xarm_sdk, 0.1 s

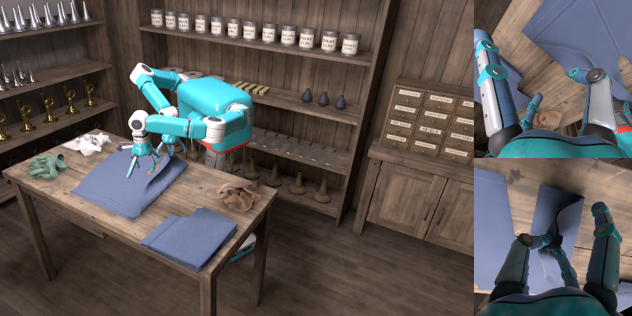R 326 78 899, 0 0 -100, 19 98 0, 0, tips 0 -12 122, 75 0 122, 0 2 123, -76 0 121. L 556 273 995, 1 0 -100, 41 -91 0, 55, tips 0 34 123, 95 0 110, 0 -34 123, -95 0 110. Base. Camera 1044 1466 1774, -55 -67 -50, -78 62 3
right.set_servo_cartesian([325.9, 78.1, 899.2, -179.8, 0.0, 169.0])
right.set_gripper_position(2)
right.move_thumb(0.0, -12.2, 121.9)
right.move_index(74.9, 0.0, 121.9)
right.move_middle(0.0, 1.6, 122.6)
right.move_ring(-75.6, 0.0, 121.5)
left.set_servo_cartesian([555.6, 273.5, 995.4, -179.9, -0.4, 24.1])
left.set_gripper_position(368)
left.move_thumb(0.0, 33.9, 123.0)
left.move_index(95.0, 0.0, 109.7)
left.move_middle(0.0, -34.1, 123.3)
left.move_ring(-95.0, 0.0, 109.7)
base.move(0.0, 0.0, 0.0)

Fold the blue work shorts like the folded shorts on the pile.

right.set_servo_cartesian([327.7, 78.1, 898.5, -179.8, -0.1, 168.9])
right.set_gripper_position(0)
right.move_thumb(0.0, 11.5, 105.3)
right.move_index(75.0, 0.0, 121.8)
right.move_middle(0.0, -30.4, 90.6)
right.move_ring(-75.3, 0.0, 121.6)
left.set_servo_cartesian([578.2, 279.6, 956.6, -179.9, -0.4, 23.6])
left.set_gripper_position(369)
left.move_index(96.9, 0.0, 108.6)
left.move_middle(0.0, -34.4, 123.4)
left.move_ring(-96.8, 0.0, 108.6)
base.move(1.2, 0.0, 0.0)
